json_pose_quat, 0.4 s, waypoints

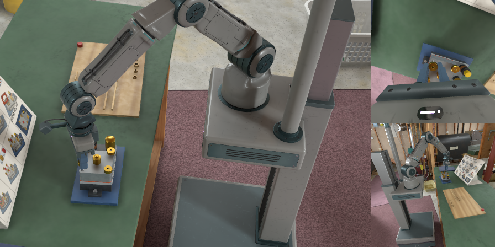R 492 369 126, 0 -1 -100, 46 -89 1, 22. Base. Camera 194 1416 1286, 2 -73 -68, -99 -10 8
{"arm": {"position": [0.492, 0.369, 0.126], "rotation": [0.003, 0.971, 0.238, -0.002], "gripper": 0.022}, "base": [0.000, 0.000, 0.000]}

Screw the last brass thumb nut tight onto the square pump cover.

{"arm": {"position": [0.492, 0.369, 0.122], "rotation": [0.003, 0.972, 0.236, -0.001], "gripper": 0.000}}
